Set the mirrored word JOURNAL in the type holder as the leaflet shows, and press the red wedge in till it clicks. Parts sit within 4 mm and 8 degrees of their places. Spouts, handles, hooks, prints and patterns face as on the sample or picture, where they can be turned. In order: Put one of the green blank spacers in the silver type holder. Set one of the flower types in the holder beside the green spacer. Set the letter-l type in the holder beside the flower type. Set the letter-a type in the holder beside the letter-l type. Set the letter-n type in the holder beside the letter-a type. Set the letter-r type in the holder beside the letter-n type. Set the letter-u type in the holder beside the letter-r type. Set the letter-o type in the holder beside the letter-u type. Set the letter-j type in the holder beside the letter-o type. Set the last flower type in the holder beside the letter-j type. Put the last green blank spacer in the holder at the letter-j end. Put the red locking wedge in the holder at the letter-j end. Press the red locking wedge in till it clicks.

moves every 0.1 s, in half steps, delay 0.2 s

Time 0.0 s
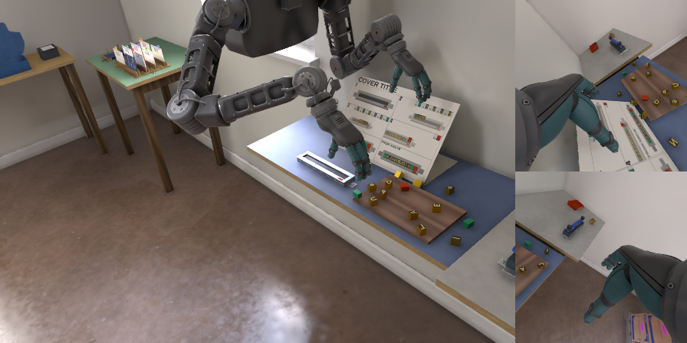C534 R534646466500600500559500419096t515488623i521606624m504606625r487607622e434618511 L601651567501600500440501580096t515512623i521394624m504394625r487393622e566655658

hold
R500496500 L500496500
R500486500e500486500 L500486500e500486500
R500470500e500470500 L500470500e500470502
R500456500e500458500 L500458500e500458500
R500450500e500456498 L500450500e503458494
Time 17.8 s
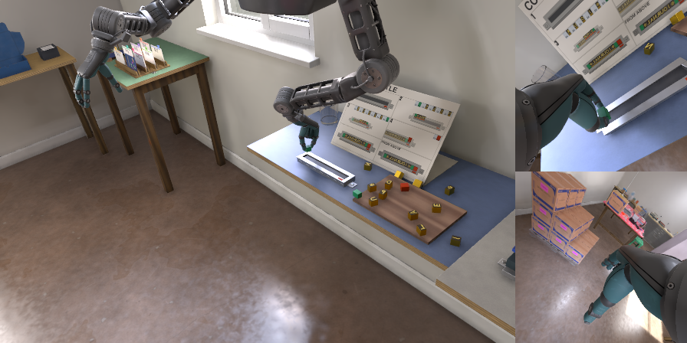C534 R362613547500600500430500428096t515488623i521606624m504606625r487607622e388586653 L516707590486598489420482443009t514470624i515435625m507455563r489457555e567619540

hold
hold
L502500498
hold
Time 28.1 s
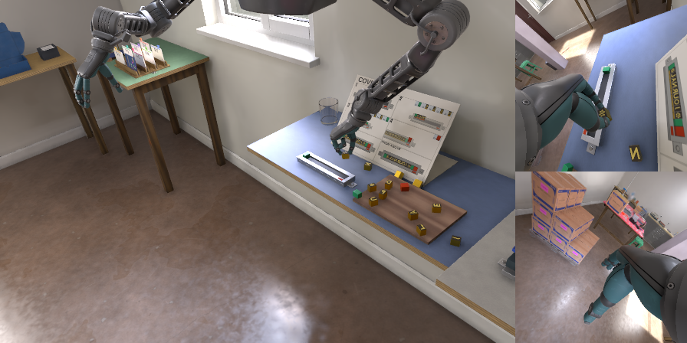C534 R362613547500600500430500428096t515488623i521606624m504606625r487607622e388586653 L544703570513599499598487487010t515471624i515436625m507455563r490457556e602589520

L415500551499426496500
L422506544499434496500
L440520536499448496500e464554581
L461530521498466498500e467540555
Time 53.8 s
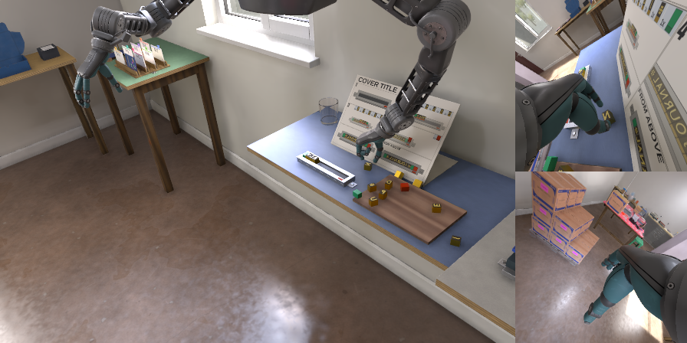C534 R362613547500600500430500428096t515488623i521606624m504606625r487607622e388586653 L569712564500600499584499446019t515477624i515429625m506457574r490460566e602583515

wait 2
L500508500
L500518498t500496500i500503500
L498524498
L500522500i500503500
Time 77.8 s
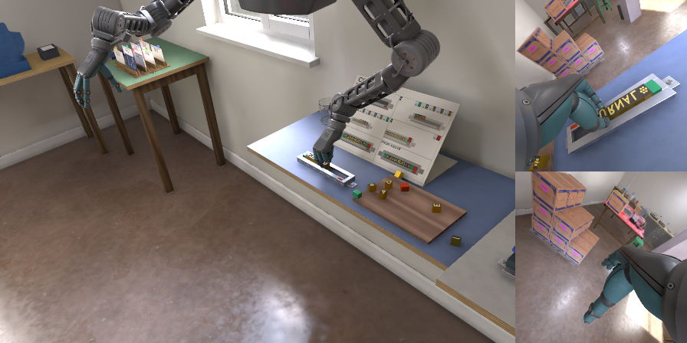C534 R362613547500600500430500428096t515488623i521606624m504606625r487607622e388586653 L531713568503600501580496560010t516471624i515437625m507456563r489457556e591604529

hold
L500500502
L500500502
hold
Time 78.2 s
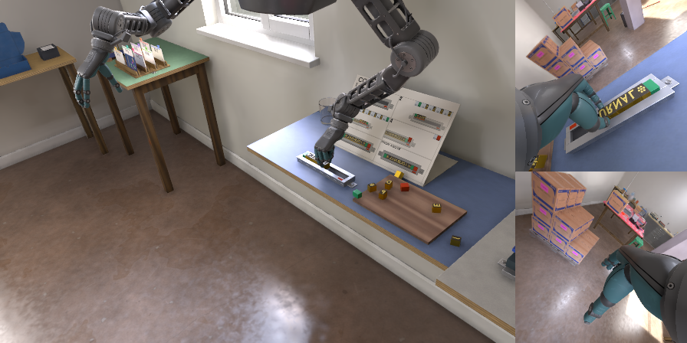C534 R362613547500600500430500428096t515488623i521606624m504606625r487607622e388586653 L531713569500600499580500560010t516471624i515437625m507456563r489457556e591605530

hold
Lt500493498i501507498
Lt499500500i500501500
Lt500502500i500498500
Lt500504500i500496500
Lt500506500i500494500m500500502r500501502
Lt500504500m500501506r501502506
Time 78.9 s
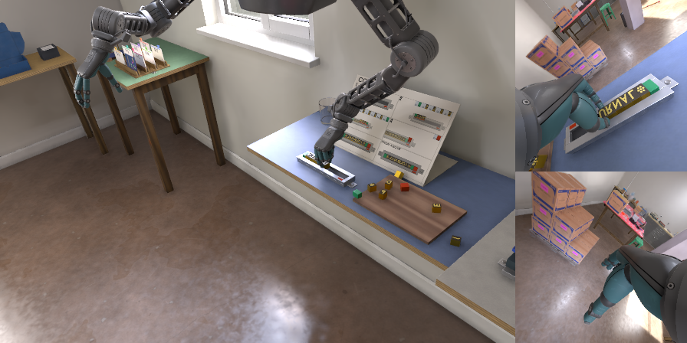C534 R362613547500600500430500428096t515488623i521606624m504606625r487607622e388586653 L531713569500600499580500560012t515472624i515435626m507456563r489457556e591605530

Lm500500507r501503507
Lm500500506r501502506
L500492500m500500506r500500505
L500480500m500500502
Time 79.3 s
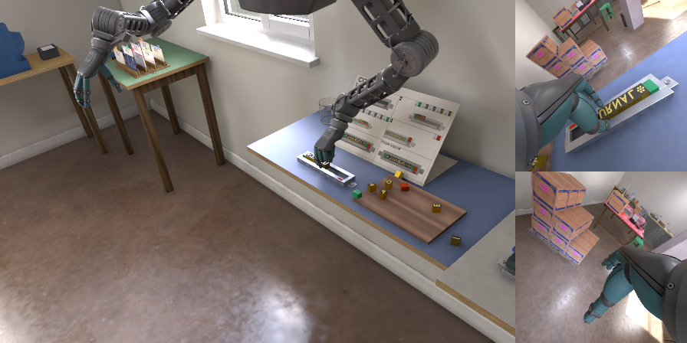C534 R362613547500600500430500428096t515488623i521606624m504606625r487607622e388586653 L531713569500600499580500560019t515477624i515429626m507456569r490460562e591605530

L511468494500492500500t500497500i500504499m500500503
L531460487498478500500t501492499i501509498m499500500r500500499
L559468479496458497500t500498500i500503499m500500502r500501500e528478501
L585484469495438495500t500494499i500506499m500500499r500500499e528482511
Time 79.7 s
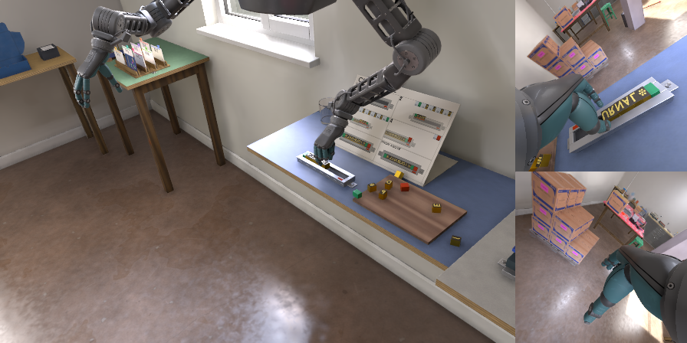C534 R362613547500600500430500428096t515488623i521606624m504606625r487607622e388586653 L532710569500600499579500561019t515477624i515429626m507456572r490459566e593603529

L603498462495424493500t499503501i499496501m500500501r500500501
L609502460496420491500
L610502458498420489500
L610502458498420489500m500500501
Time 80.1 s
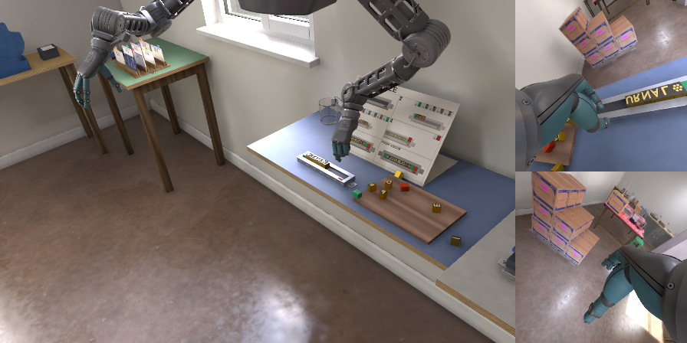C534 R362613547500600500430500428096t515488623i521606624m504606625r487607622e388586653 L551705562505600498541500591012t515472624i515434625m506456573r490460565e601597532

L612504458498420489500e521474496
L612504458500420490500
L602502458502424490500
L590502466501434492500
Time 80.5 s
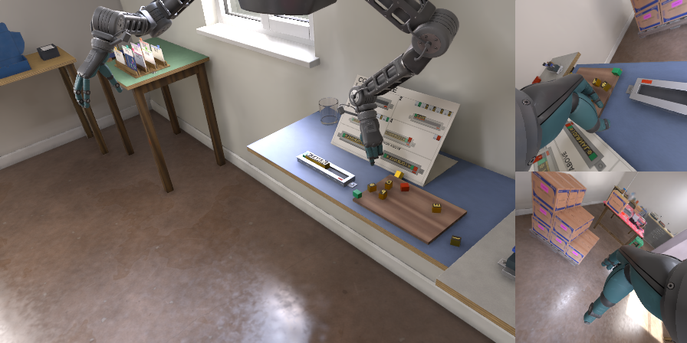C534 R362613547500600500430500428096t515488623i521606624m504606625r487607622e388586653 L575706553511599501483500599016t515475625i515431625m506456574r490460566e606591532

L564510475501452494500
L535520486503474496500
L511520494502490498500
L502512500
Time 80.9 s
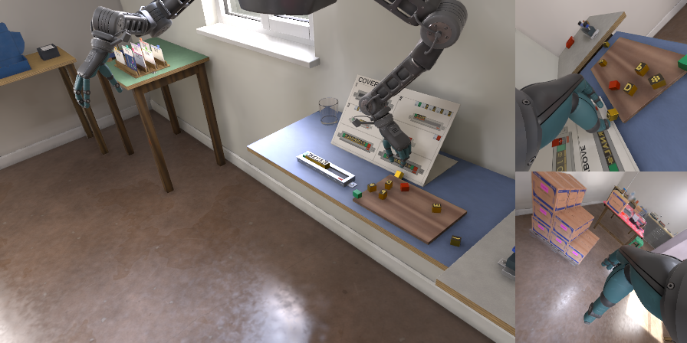C534 R362613547500600500430500428096t515488623i521606624m504606625r487607622e388586653 L592707546513599508444501583016t515475625i515431625m506456574r490460566e609587530

hold
hold
hold
hold
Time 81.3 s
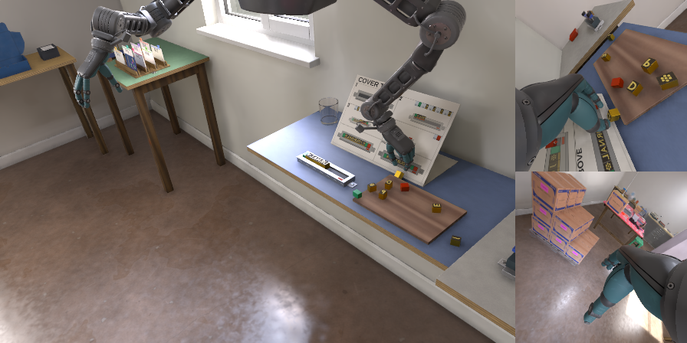C534 R362613547500600500430500428096t515488623i521606624m504606625r487607622e388586653 L593709546514599509442501582016t515475625i515431625m506456574r490460566e608588530

L500506498
L500516498500498500500
L500522500
L498524500t500493500i500505500
L498524500
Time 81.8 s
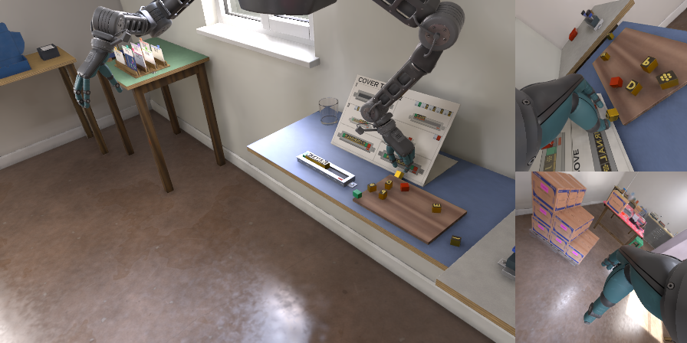C534 R362613547500600500430500428096t515488623i521606624m504606625r487607622e388586653 L593712546514599509442501581016t515475625i515431625m506456574r490460566e607589531

L500520500i500505500
L500510500t500494500i500505500
Lt500495500i500505500
Lt500499500i500503500
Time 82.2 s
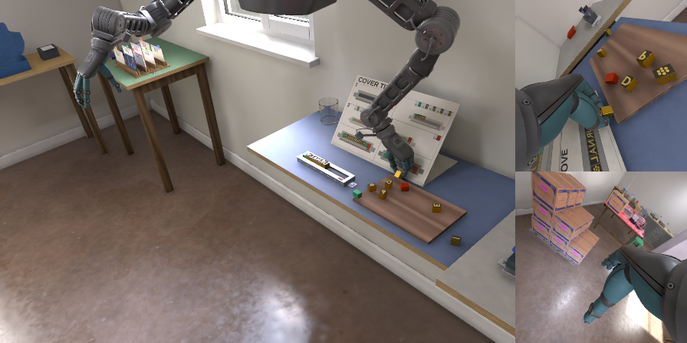C534 R362613547500600500430500428096t515488623i521606624m504606625r487607622e388586653 L592716546513599509441500581007t515468625i515436625m506456574r490460566e606592533

Lt501495498i501505498m500500499
Lt502489496i502510496m500500497r500500497
Lt502484494i502514495
Li502513496m500500497r500500497
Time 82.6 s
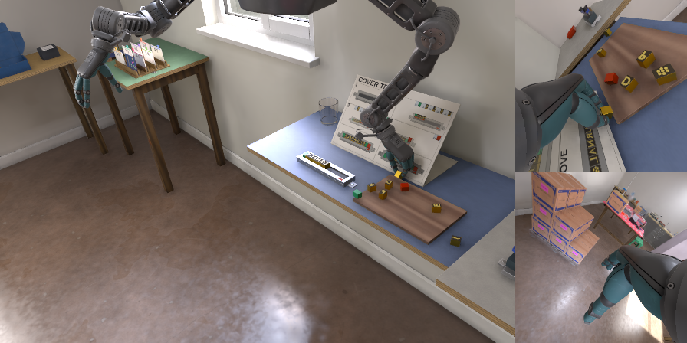C534 R362613547500600500430500428096t515488623i521606624m504606625r487607622e388586653 L592716546514599509441501581005t515467625i516438625m506456573r490460565e606592533

Lm500500497r500500497
Lt501487496i502514496m500500497
Lm500500497r500500497
L500498500
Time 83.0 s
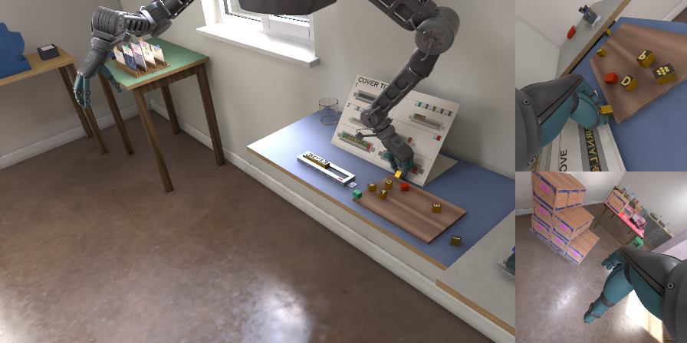C534 R362613547500600500430500428096t515488623i521606624m504606625r487607622e388586653 L592716546514599509441501581003t515465624i515438625m507456570r490460561e606592533

L500488500m500500497r500499497
L500472500500500498500e505484483
L501448496e510468469
L494434487503496496500m500500497r500499498
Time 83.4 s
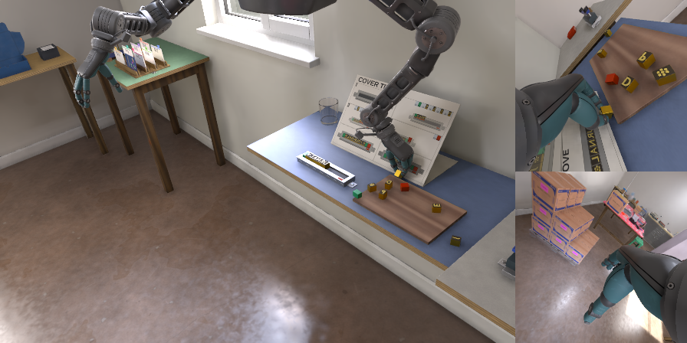C534 R362613547500600500430500428096t515488623i521606624m504606625r487607622e388586653 L592713546514599509442501581004t515466624i515438625m507456566r490459558e607590532

L484448456511482486500
L470474423521470473500
L455494394531460467500m500499498r500499499
L451504383539454465500
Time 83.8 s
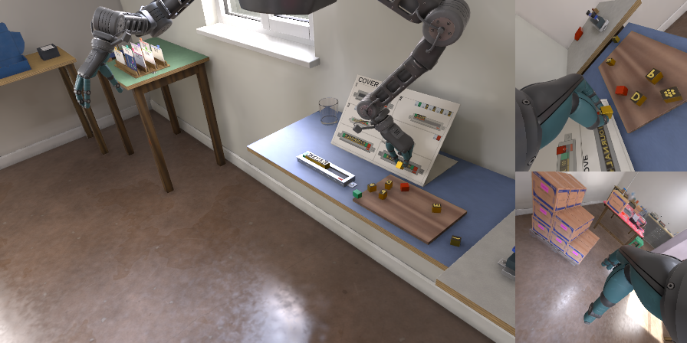C534 R362613547500600500430500428096t515488623i521606624m504606625r487607622e388586653 L589703537522596519433501574004t515466624i515438625m507456564r490458556e607584523

L450508379543452467500
L450510385544454474500
L459514403538460481500
L469520425531470486500
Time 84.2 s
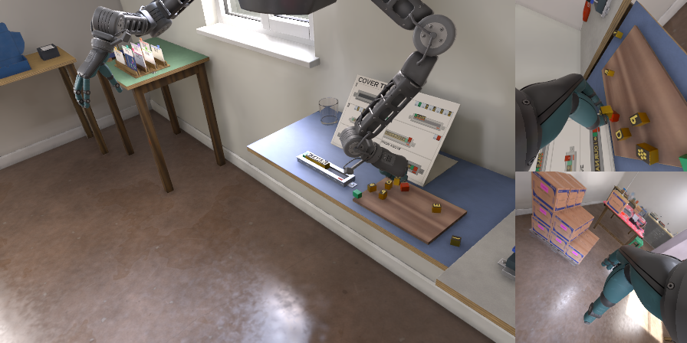C534 R362613547500600500430500428096t515488623i521606624m504606625r487607622e389586653 L581703517530581550414501551004t515466624i515438625m507455562r490457556e599589518

L482536456520482492500
L492550480509492498500
L501548496
L502536498
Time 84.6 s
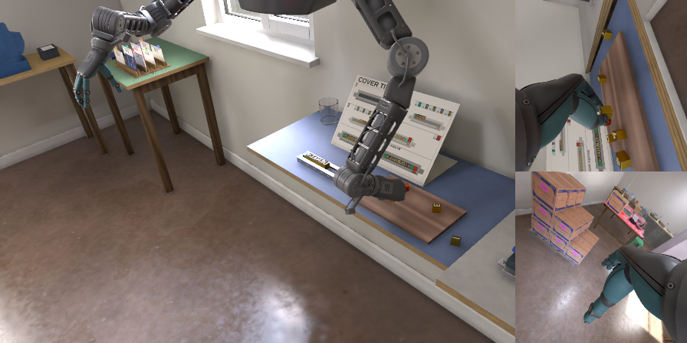C534 R362613547500600500430500428096t515488623i521606624m504606625r487607622e389586653 L574708504524567571405500532004t515466624i515438625m507455562r490457556e582602515

L502518498
L500506500
hold
hold
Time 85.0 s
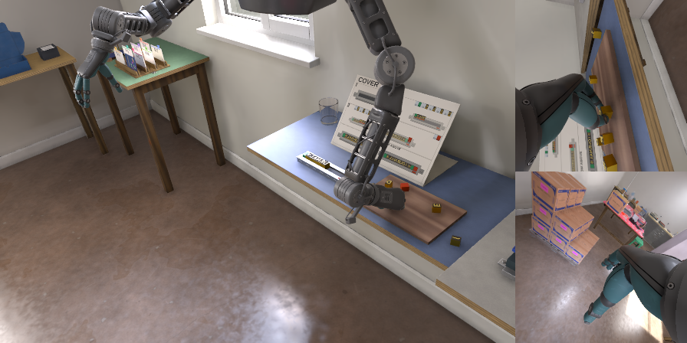C534 R362613547500600500430500428096t515488623i521606624m504606625r487607622e388586653 L574714504524567571405500532004t515466624i515438625m507455562r490457556e574607517

hold
Lt501493498i501507498
Lt500499500i500501500
Lt500502500i500498500
Lt500504500i500496500
Lt500508500i500493500m500500502r500501502
Lt500508500i500494500m500501507r500502506
Lt500505500i500497500m500502508r500502508
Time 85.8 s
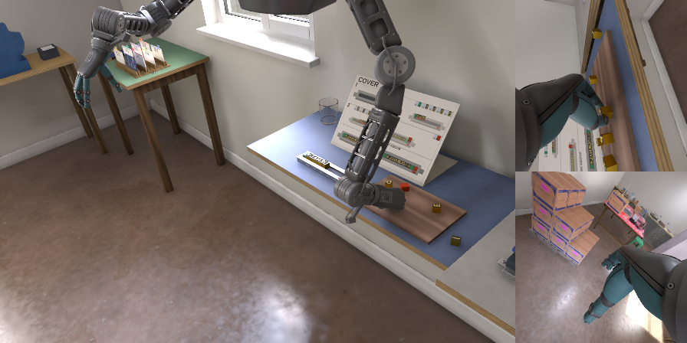C534 R362613547500600500430500428096t515488623i521606624m504606625r487607622e388586653 L574714504525567570405500533009t515469624i515435626m507455562r490457556e574607517

Lm500502508r500502506
L500494500m500500502r500501505
L500484500m499500502
L500470498498506500500m499500502
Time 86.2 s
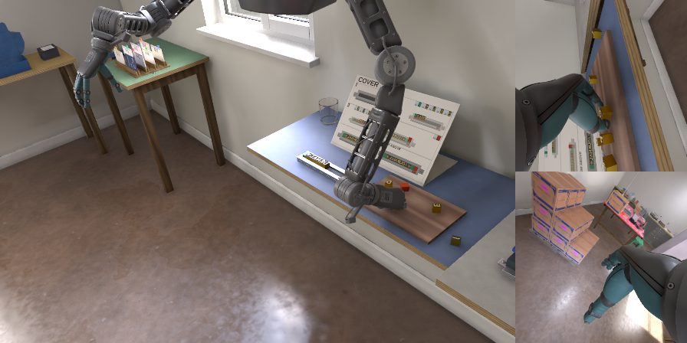C534 R362613547500600500430500428096t515488623i521606624m504606625r487607622e388586653 L574714504525567570405500533016t515475624i515431626m507457571r490460563e575607517

L500454500493516503500m500500502e552462483
L499456504484530507500t500502500i499498500m500500502e562452483
L501476506477548514500m500499502
L498494512474560520500i500499500
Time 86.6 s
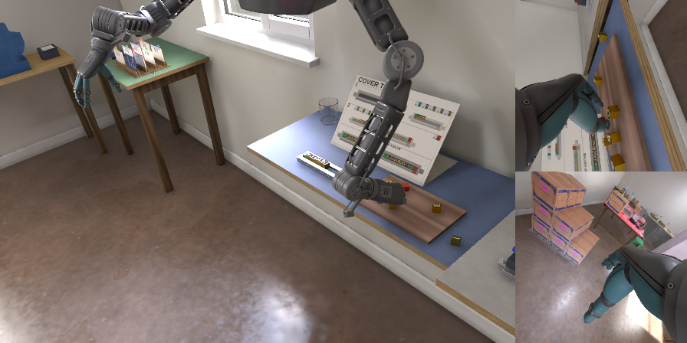C534 R362613547500600500430500428096t515488623i521606624m504606625r487607622e388586653 L574707504529570565409501540016t515475624i515431626m506457573r490460566e584600514

L498498512473564523500
L500498510475564526500
L500498508478564528500
L502498509484564534500
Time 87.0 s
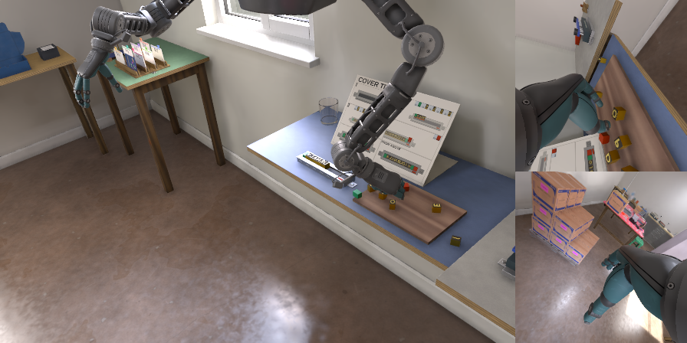C534 R362613547500600500430500428096t515488623i521606624m504606625r487607622e388586653 L575705504540585534434501575020t515477624i515429626m506456574r490460566e594591514

L505498507487564534500
L507498505489564535500
L506500503493564537500
L506500501499562536500
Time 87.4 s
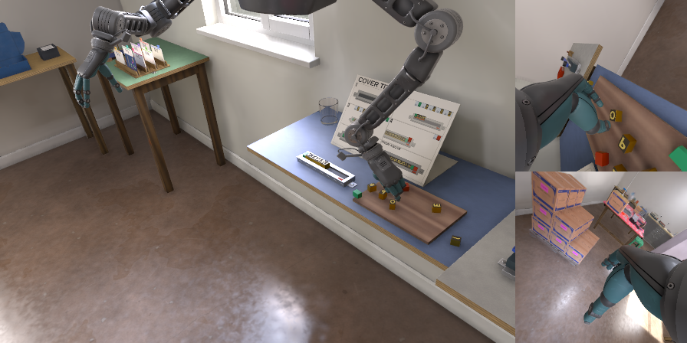C534 R362613547500600500430500428096t515488623i521606624m504606625r487607622e388586653 L575706505529595506476501597020t515477624i515429626m506456574r490460566e602582514

L508502500502558535500
L506506501503544527500
L504516501503526515500
L500516498501512506500
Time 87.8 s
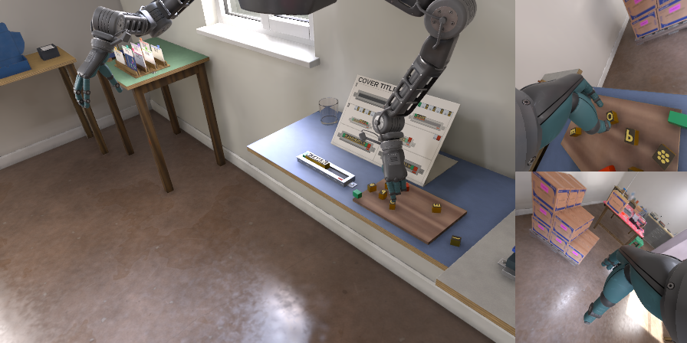C534 R362613547500600500430500428096t515488623i521606624m504606625r487607622e388586653 L575706505505600498520501598020t515477624i515429626m506456574r490460566e606575513

hold
L500502498
hold
hold
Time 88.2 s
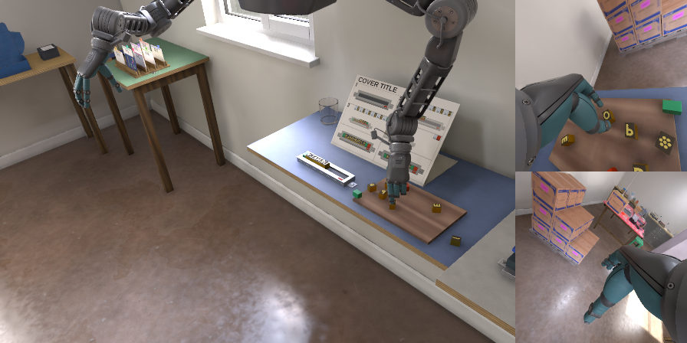C534 R362613547500600500430500428096t515488623i521606624m504606625r487607622e388586653 L575708505501600499528501596020t515477624i515429626m506456574r490460566e606576513

hold
L500510498500502502500
L500520498500506502500t501495500i500506500
L500524500500506500500e491522504
L502522500500506500500t501495500i500506500
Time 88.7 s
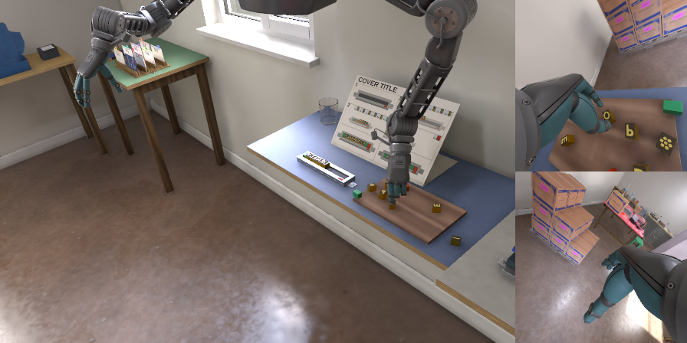C534 R362613547500600500430500428096t515488623i521606624m504606625r487607622e388586653 L575710505500600499529501596020t515477624i515429626m506456574r490460566e605577514

Lt500496500i500507500
L502504500500502500500t499496500i500506500
Lt499500500i500503499
Lt500494498i501507497m500500499r500500499
